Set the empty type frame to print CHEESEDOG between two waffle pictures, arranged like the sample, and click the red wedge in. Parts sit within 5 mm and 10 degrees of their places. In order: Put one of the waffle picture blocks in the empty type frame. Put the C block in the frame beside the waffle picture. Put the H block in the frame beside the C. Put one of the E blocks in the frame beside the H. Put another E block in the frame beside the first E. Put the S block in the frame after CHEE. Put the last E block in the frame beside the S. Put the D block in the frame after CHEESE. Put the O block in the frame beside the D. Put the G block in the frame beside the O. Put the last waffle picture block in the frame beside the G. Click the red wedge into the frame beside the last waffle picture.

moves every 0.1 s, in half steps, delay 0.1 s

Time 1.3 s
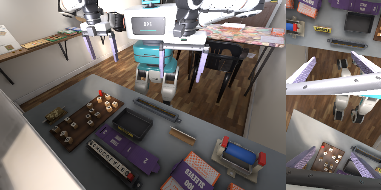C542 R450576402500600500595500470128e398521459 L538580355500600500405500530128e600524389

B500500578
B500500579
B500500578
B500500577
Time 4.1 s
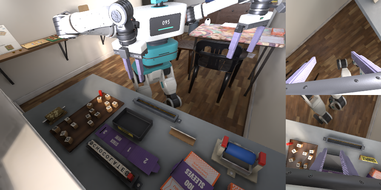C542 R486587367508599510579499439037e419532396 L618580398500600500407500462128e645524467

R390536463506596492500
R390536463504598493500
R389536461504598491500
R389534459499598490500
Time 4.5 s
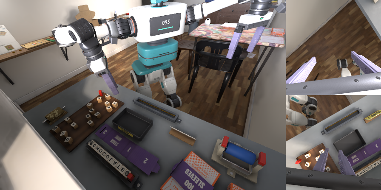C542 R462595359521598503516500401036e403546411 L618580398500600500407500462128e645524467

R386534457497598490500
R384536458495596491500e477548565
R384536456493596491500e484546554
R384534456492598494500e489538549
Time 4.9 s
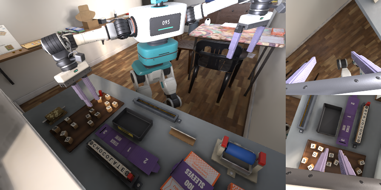C542 R439602351525596486452500413036e395557427 L618580398500600500408500462128e645524467

R380534457490598494500e492526544
R378536458489598497500e495518533
R376534458489596499500e497510519
R383530462490590501500e500504506
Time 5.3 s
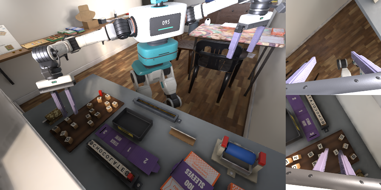C542 R412610341511593465405501470036e393564437 L618580398500600500407500462128e645524467

R395528467490582503500e501496496
R424520476490560503500
R454512486495536504500
R481502491497516503500
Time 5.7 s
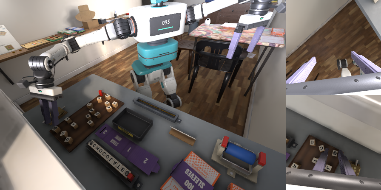C542 R388617334487590459405501532036e393563437 L618580398500600500407500462128e645524467

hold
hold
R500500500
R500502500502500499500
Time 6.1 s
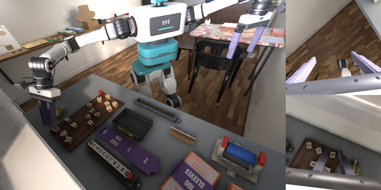C542 R387617333484590459407500536036e393563436 L618580398500600500407500462128e645524467

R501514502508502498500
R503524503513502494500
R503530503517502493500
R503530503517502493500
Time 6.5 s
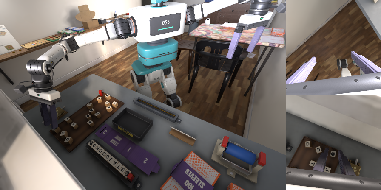C542 R387621334486593466407500537036e394561433 L618580398500600500407500462128e645524467

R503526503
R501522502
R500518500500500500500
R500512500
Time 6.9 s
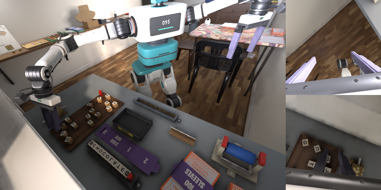C542 R387627335488595471408500538036e395558429 L618580398500600500407500462128e645524467

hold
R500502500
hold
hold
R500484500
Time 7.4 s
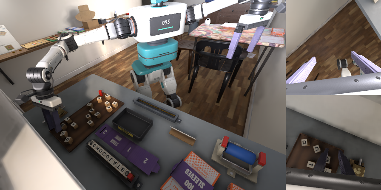C542 R387628334488595471408500538036e395558429 L618580398500600500407500462128e645524467

R502468499
R507466502
R510472507
R520482513
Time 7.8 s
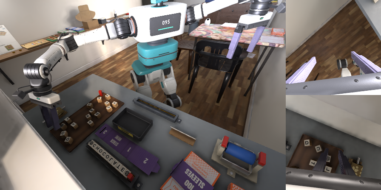C542 R388623335488595471408500538036e395558429 L618580398500600500407500462128e645524467

R529490515e498512513
R525496514e498512509
R517498510e499506504
R510500506
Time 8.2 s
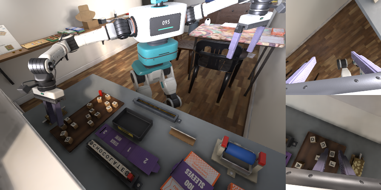C542 R393620337488595471408500538036e394560432 L618580398500600500407500462128e645524467

hold
hold
hold
R500510500507504496500
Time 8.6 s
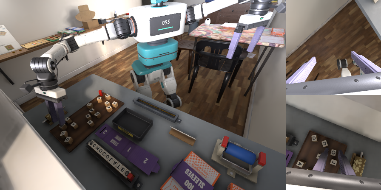C542 R394620338488595471408500538036e394561432 L618580398500600500407500462128e645524467

R498520501515508494500
R498522499517508493500
R500522500515506494500
R500524500509504495500
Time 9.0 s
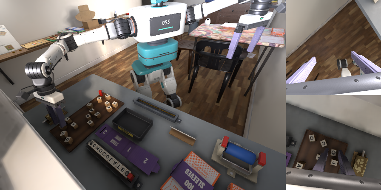C542 R394624338492598482410500543036e396557427 L618580398500600500407500462128e645524467

R500528500
R500518500
hold
hold
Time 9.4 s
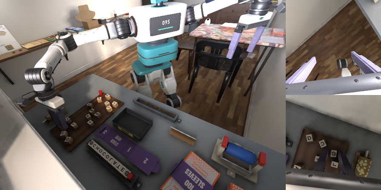C542 R394628338493599484410500544036e397555424 L618580398500600500407500462128e645524467

R500500500500500500476
hold
hold
hold
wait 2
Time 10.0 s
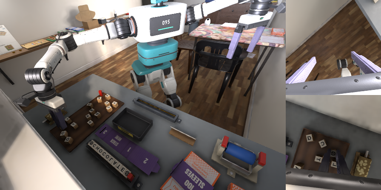C542 R394628338493599484410500544019e397555424 L618580398500600500407500462128e645524467

R500498500
R500488500500500500492
R500476500
R501462502
R505450503
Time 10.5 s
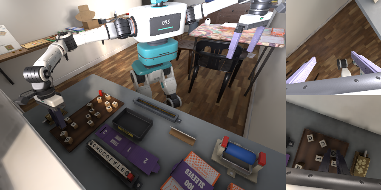C542 R394625338493598484410500544019e397555424 L618580398500600500407500462128e645524467

R521446509
R540448516501502502500
R570458528500504500500
R594470538502506499500
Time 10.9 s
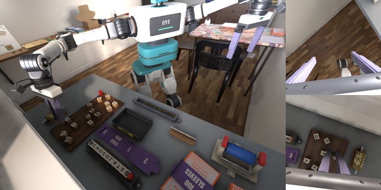C542 R397615340492598484410500544019e396556425 L618580398500600500407500462128e645524467

R606486545502506499500e500508506
R613498547501506498500e501506498
R615502546501506498500e503494489
R616502548501506498500e509486479
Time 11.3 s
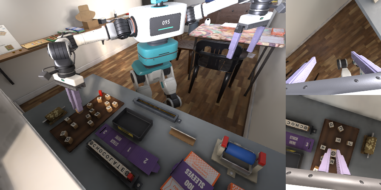C542 R421610349491598484413500548019e395557427 L618580398500600500407500462128e645524467

R617502548501506498500
R617502546501506498500
R617504546503508497500
R616506548503508497500
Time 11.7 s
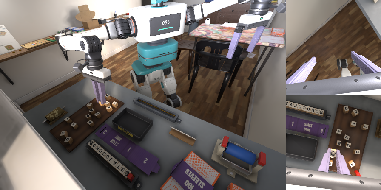C542 R447610360490598484415500553019e398553420 L618580398500600500407500462128e645524467

R616518548502506499500e548452428
R615528546502506499500e557446423
R608536542501506498500
R597542541501506498500
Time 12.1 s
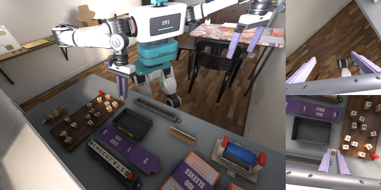C542 R472613370489598485418499557019e408543405 L618580398500600500407500462128e645524467

R571532530
R545520518501502498500
R521510509
R507504502
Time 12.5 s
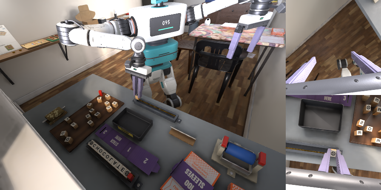C542 R487619376489598486420499560019e422538393 L618580398500600500407500462128e645524467

hold
hold
R497504503
R493510504
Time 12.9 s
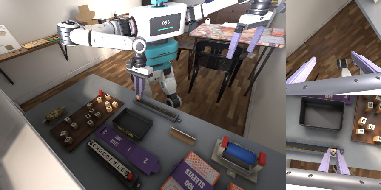C542 R489620377490598486420500560019e422538392 L618580398500600500407500462128e645525467

R494510502
R498510501
R500514500
R500518500
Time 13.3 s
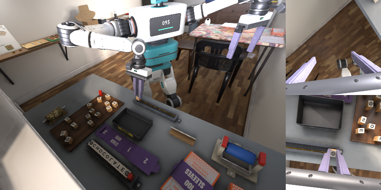C542 R488623378489598486420500560019e422539392 L618580398500600500407500462128e645525467

R499514498
R497510497
R498512499
R497514503
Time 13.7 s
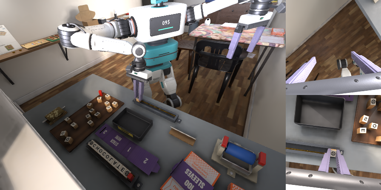C542 R487626377490598486420500560019e422541392 L618580398500600500407500462128e645525467

R497510503
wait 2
R500500500500500500510
R500500500500500500507
hold
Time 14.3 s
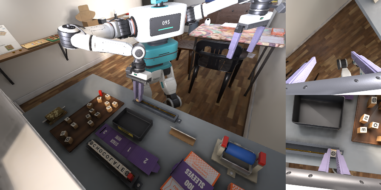C542 R487627378490598486420500560019e421542392 L618580398500600500407500462128e645525467

hold
hold
hold
R500496500
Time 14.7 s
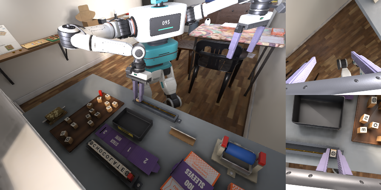C542 R487627378490598486420500560026e421542392 L618580398500600500407500462128e645525467

R500488500
R493474496502492499500
R480462487503482497500
R459458474505466496510
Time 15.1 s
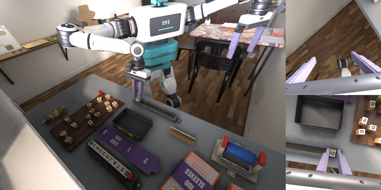C542 R486623377491599486417500556026e420541393 L618580398500600500407500462128e645525467

R437460462509448495500
R422464453513436496500
R415474449514428498500
R411482448515426500500
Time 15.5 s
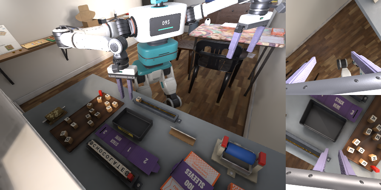C542 R473615370498600491403500525036e406545407 L618580398500600500407500462128e645525467

R406488448515422502500
R399496445516418506500e502496499
R394500443515414508500e511484487
R391502437513412511500e515484479
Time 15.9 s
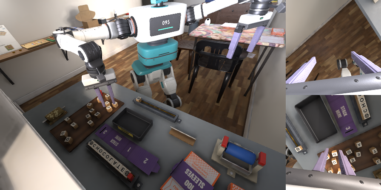C542 R449613356499600505409501459036e403548412 L618580398500600500407500462128e645524467

R386504435512412513500
R380512430511408518500
R377520427508404521500
R382526428504408522500
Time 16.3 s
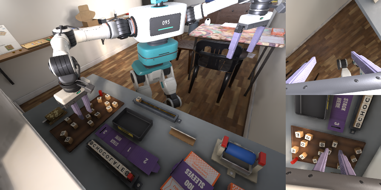C542 R424614341484598509455501411036e407545406 L618580398500600500407500462128e645524467

R394528432502418520500
R423522449500438515500
R455514467497460511500
R481506483498480507500
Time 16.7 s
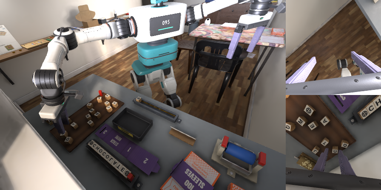C542 R403620329471596499507501400036e409546403 L618580398500600500407500462128e645524467

R494502493
hold
hold
R502510499500500494500
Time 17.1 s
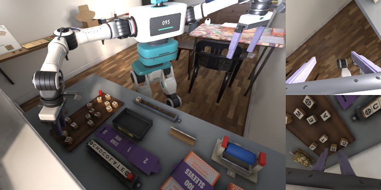C542 R402620328469595497512500401036e409547403 L618580398500600500407500462128e645524467

R504518499502500485500
R502520501501502481500
R502518499501502483500
R500524500501500489500
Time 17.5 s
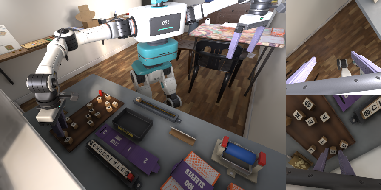C542 R402624328480598498511500401036e409547404 L618580398500600500407500462128e645524467

R502528499
R500518500
hold
hold
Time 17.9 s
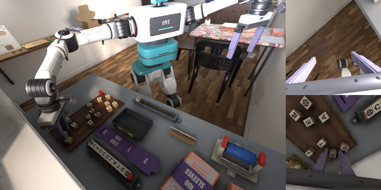C542 R402628328483599498512500401036e409549403 L618580398500600500407500462128e645524467

R500500500500500500480
hold
hold
hold
R500498500
